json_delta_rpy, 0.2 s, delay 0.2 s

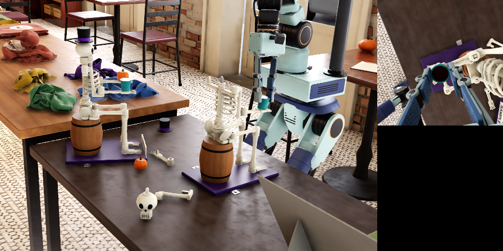R 484 321 274, 12 18 -98, 99 -9 11, 33. Base. Camera 1569 1392 741, -56 -75 -36, -81 59 4

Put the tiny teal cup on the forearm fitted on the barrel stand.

{"arm": {"position": {"x": -0.8, "y": 0.6, "z": 0.0}, "rotation": {"roll": 0.0, "pitch": 0.0, "yaw": 3.9}, "grip": 0.21}}
